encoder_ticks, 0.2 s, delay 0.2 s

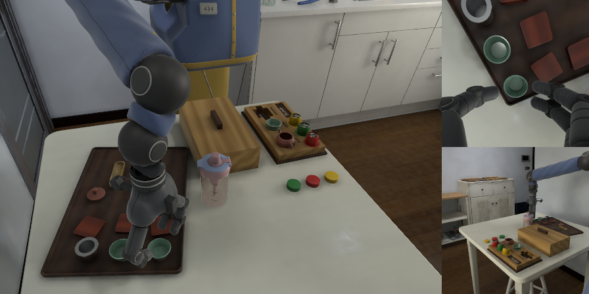R joints 111 31 -132 62 -70 30 -14, 971 -428 57, 0 0 -100, -70 72 0, 55, tips 0 -39 164, 15 38 165, -15 38 165. Torso joints 504. Camera 1389 -462 636, -73 29 -62, 34 94 3
3310,2398,549,2756,1248,2385,1890,55,0,-39,164,15,38,165,-15,38,165,504

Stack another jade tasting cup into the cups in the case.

3303,2398,551,2756,1253,2381,1894,55,0,-39,164,15,38,166,-15,38,165,504
